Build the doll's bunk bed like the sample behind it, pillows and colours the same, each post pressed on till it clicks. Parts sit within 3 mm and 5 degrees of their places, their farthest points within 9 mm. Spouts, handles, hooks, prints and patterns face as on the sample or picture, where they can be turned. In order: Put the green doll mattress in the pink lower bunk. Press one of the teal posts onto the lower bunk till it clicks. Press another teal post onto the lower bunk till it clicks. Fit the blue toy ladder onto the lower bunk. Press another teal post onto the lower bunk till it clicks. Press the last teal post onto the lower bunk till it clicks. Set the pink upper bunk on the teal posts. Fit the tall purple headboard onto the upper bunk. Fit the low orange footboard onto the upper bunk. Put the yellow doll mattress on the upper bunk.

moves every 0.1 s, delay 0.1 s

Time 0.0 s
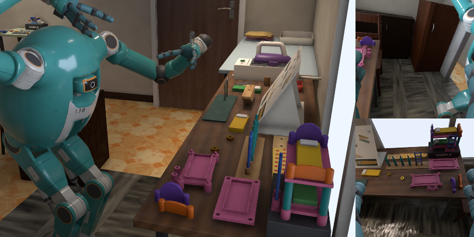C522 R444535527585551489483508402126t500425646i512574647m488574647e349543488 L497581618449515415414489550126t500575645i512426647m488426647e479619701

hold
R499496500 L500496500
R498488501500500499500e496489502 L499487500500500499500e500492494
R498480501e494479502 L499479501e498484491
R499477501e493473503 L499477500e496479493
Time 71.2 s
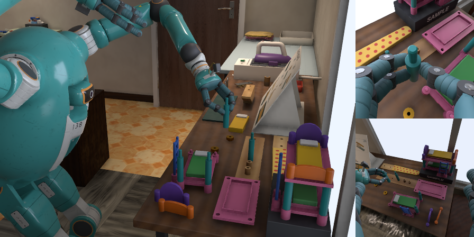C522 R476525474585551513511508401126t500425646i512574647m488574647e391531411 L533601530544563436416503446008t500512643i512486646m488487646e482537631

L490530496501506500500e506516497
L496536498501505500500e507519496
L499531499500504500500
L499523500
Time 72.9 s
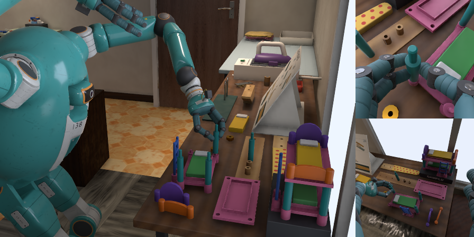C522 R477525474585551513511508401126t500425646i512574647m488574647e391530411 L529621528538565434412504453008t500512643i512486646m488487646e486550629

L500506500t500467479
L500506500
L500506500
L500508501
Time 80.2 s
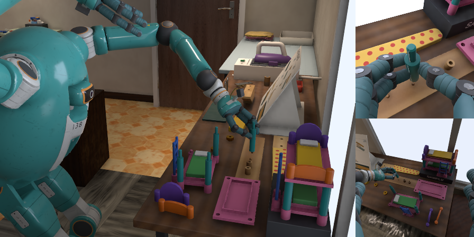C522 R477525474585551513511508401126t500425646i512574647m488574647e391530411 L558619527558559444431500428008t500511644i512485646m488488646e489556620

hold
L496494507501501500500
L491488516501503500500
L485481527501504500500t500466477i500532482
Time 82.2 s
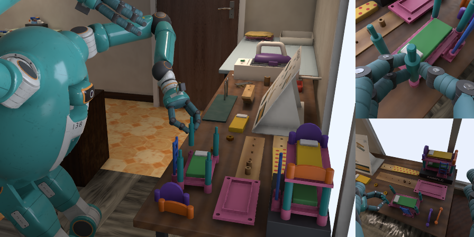C522 R477525474585551513511507401126t500425646i512574647m488574647e391530411 L509617532540564434412506453008t500512644i512485646m488488646e481550639

hold
hold
L501502500
L501504500
L501506500
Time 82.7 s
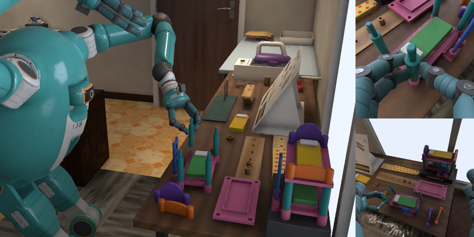C522 R477525474585551513511508401126t500425646i512574647m488574647e391530411 L509618532540564434412506453008t500512644i512485646m488488646e482551639

L501506500
L500506500
L500506500
L500505500
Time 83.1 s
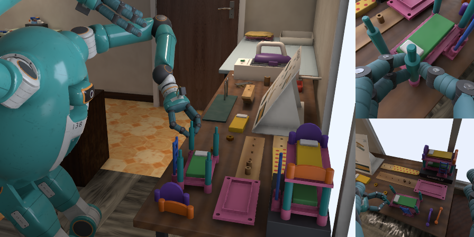C522 R477525474585551513511508401126t500425646i512574647m488574647e391530411 L509620532540564434412506453008t500512644i512485646m488488646e482553639

L500505500
L500506500
L500506500
L500505500
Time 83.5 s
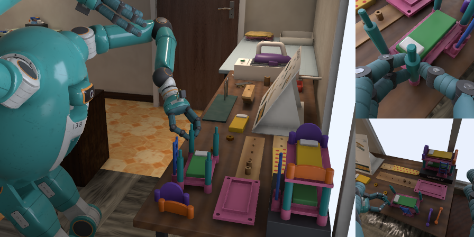C522 R477525474585551513511507401126t500425646i512574647m488574647e391530411 L509623532540564434412506453008t500512644i512485646m488488646e482556639

L500506500
L500507500501500501500t500467479i500534480
L500510500e501509500
L500512500e500514502
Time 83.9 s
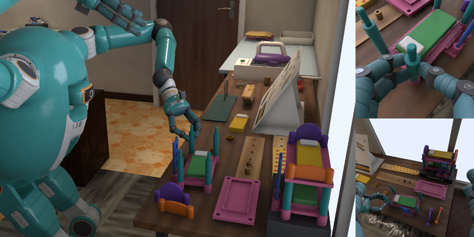C522 R476525474585551513511507401126t500425646i512574647m488574647e391530411 L509623532540563434412506454008t500512644i512485646m488488646e482557639

L500514501t500465476i500530484e500514502
L500516501e501510499
L500517501e502510498
L500518501e502509497
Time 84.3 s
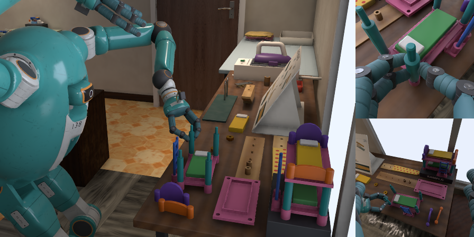C522 R476525474585551513511507401126t500425646i512574647m488574647e391530411 L509624532540562433412507454008t500511643i512484646m488487646e482559640

Le502508497
hold
hold
hold
hold
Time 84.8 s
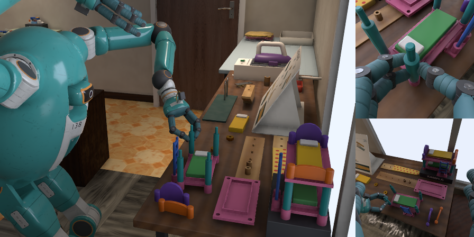C522 R476525474585551513511507401126t500425646i512574647m488574647e391531411 L509624532540562433412507454008t500511643i512484646m488487646e482560640

R505503495503501502500t500505500i500495500m500495500 L500513501501500502500t500481490i500517493m500517493
R509507489506503504500 L500508500501500501500t500501500i500501500m500501500
R514513484510505506500t500504500i500496500m500496500 L500504500t500499500i500501500
R517517481512507508500t500504500i500496500m500496500 L500501500500500500500t500500499i500500499m500499500
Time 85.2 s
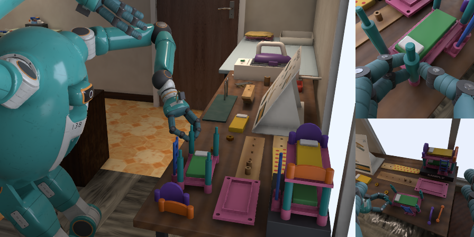C522 R478527472584553514508514401122t500430646i512569647m488569647e396536409 L509624532540563433412508454011t500513643i512483647m488486646e482560640

R519522480513509509500t500503501i500498501m500498501 L500498499t500501500i500499500m500498500
R519525482514510510500t500518504i500486503m500486503 Lt500502500i500498500m500497500
R522530484513510510500t500503501i500497501m500497501 Lt500507501i500495500m500493500
R526533486512511509500t500518502i500486502m500486502 Lt500509501m500493500
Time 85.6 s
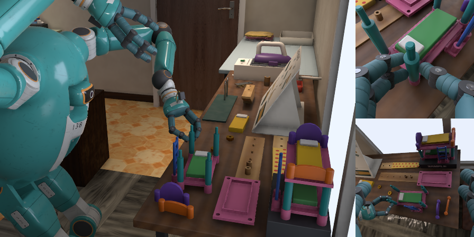C522 R486537464578561515492534406103t500440648i512561649m488561649e402543407 L509623532540562433412508454015t500515644i512481647m488484646e482560640

R529536488512511509500t500492497i500506498m500506498e507505499 Lt500507501i500498500m500495500
R531539491512512509500t500506500i500496500m500496500e519512499 L500499501
R534541494512512509500t500489497i500509497m500509497e532523500 L499493502t500501501
R536542496511512510500t500492498i500506498m500506498 L497484505
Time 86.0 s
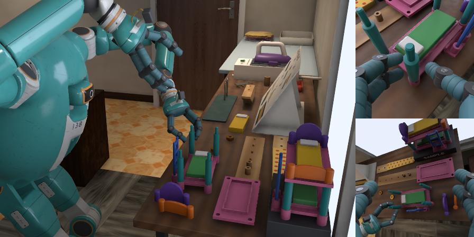C522 R499554459571569515471547417099t500443648i512559649m488559649e409549406 L509623532540562433412508454028t500522645i512478647m488478646e481558640

R536541498510512510500 L495473509
R535538500510512510500 L494465511e489468511
R534536501511512511500 L494462511
R532534502510511511500 L493461510501499501500t500505500i500496500m500496500
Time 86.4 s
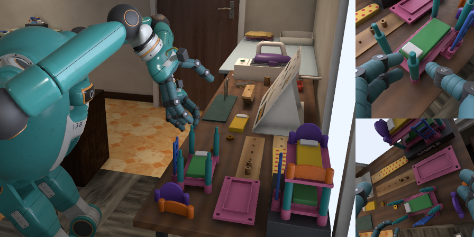C522 R514571459562577515450553432114t500434646i512565647m488565647e426560410 L507610536541562433412508454028t500523645i512478647m488478646e477546645

R529532503509511512500 L490458508501494503500t500513500i500488500m500488500
R527530503509512512500 L487455505502489505500t500521500i500480500m500480500e488464499
R524528504508512512500 L484453503503487506500t500525500i500475500m500475500
R521527504507512512500 L481452502503486506500t500524500i500475500m500475500
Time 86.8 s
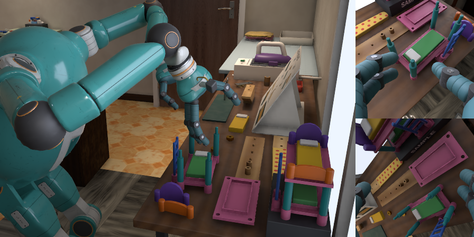C522 R526584460550585516430551449115t500433646i512565647m488565647e439567417 L502592539544566439417504444058t500539646i512463647m488463647e471531646

R519526505506513512500 L479456503503485506500
R517525506505514512500 L478461504502486505500i500491499e488469490
R515525507504514512500 L481472503502489503500
R513524508503514512500 L485482502501493502500
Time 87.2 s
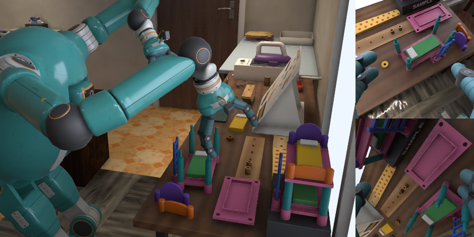C522 R533596462537592516414540469115t500433646i512565647m488565647e450570425 L493574541551571451430501429098t500558646i512443647m488443647e467519642

R512523508502515512500 L492492501
R510524509501515512500 L498498501500499501500
R509524510500515511500
R508523510499515511500
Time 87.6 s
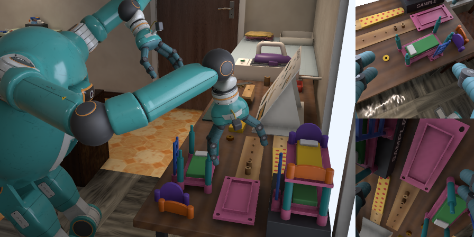C522 R537605465524596512404526487115t500433646i512565647m488565647e456571433 L490571541552572454433500426099t500558646i512442646m488442647e466517642

R507523510498515511500
R506523510497515510500
R505523511497515510500
R505522510497515509500
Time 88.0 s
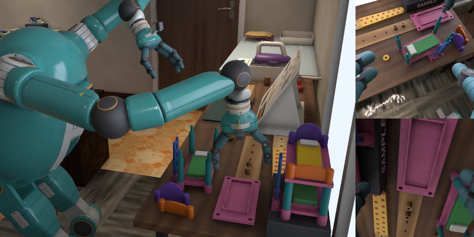C522 R540616470509599505401508512115t500433646i512565647m488565647e466572447 L490571541552572454433500425099t500559646i512442646m488442647e466517642

R504517508497512507500
R502511506497507505500
R501506503498503502500
R500502501500501500500
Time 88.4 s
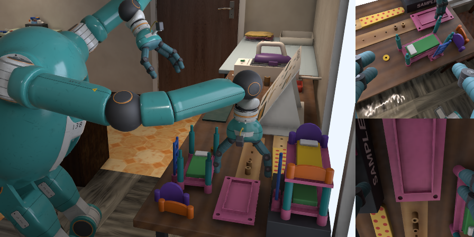C522 R542622473500600500404500527115t500433646i512565647m488565647e470572455 L490571541552572454433500426099t500559646i512442646m488442647e466517642

hold
hold
R500508499499499500500
R500516499498499501500
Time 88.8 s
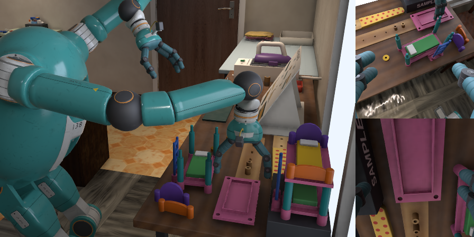C522 R542623473500600500404500527115t500433646i512565647m488565647e469573454 L490571541552572454433500426099t500559646i512442646m488442647e466517642

R500523500499499501500
R500526500
R500526499
R500521500
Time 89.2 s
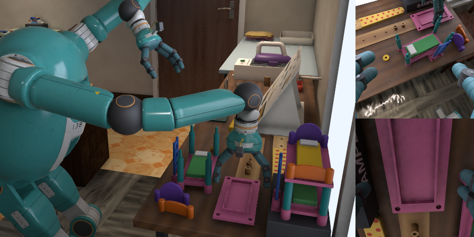C522 R541633473499600499403499526115t500433646i512565647m488565647e469578456 L490571541552572454433500426099t500559646i512442646m488442647e466517642

R500516501
R500513500
R500507500
hold
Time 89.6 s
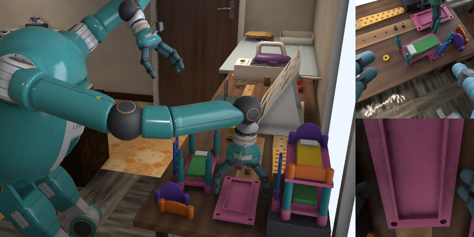C522 R541639473499600499403499526115t500433646i512565647m488565647e469580456 L490571541552572454433500426099t500559646i512442646m488442647e466517642

hold
Rt500505500i500496500m500496500
Rt500513500i500488500m500488500
hold
Rt500508500i500490500m500490500
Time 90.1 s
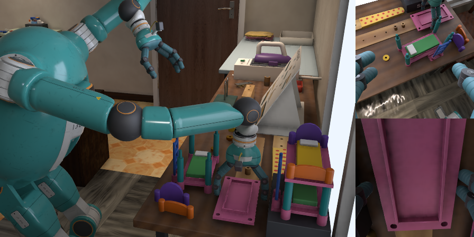C522 R541640473499600499403499526100t500441646i512558647m488558647e469580456 L490571541552572454433500426099t500559646i512442646m488442647e466517642

Rt500503502i500495501m500495501
Rt500523502i500482501m500482501
Rt500542497i500468499m500469499
Rt500548494i500464498m500465498
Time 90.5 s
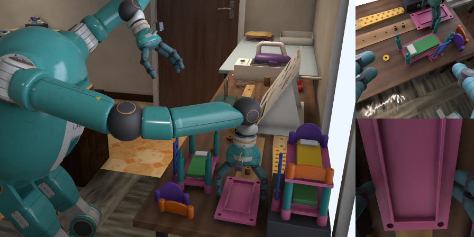C522 R541639473499600499403500526096t500442647i512555647m488555647e469580456 L490571541552572454433500426099t500559646i512442646m488442647e466517642

R500500500t500549491i500461495m500461495
R500495500t500549490
R500489500
R500482500t500549491
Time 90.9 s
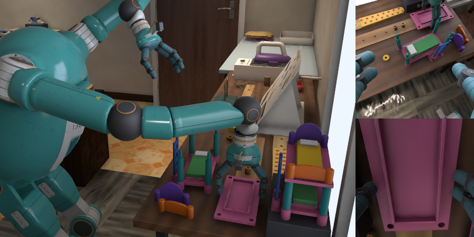C522 R542637473499600499403500526095t500443646i512555647m488555647e469579456 L490571541552572454433500426099t500559646i512442646m488442647e466517642

R500478500
R500479500
R500483500
R500490500t500547492i500462496m500462496
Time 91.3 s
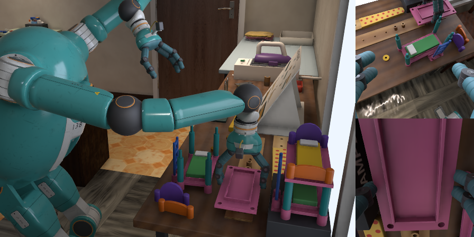C522 R542629473499600499403500526095t500443646i512555647m488555647e469575455 L490571541552572454433500426099t500559646i512442646m488442647e466517642

hold
hold
R502492502499503501500
R504482504499507501500
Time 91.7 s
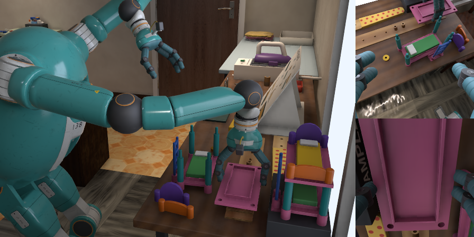C522 R542627473499600498404499527095t500442646i512555647m488554647e470574456 L490571541552572454433500426099t500559646i512442646m488442647e466517642

R505470508498511502500
R504463510497514504500
R499458513496513506500
R491458515496509508500
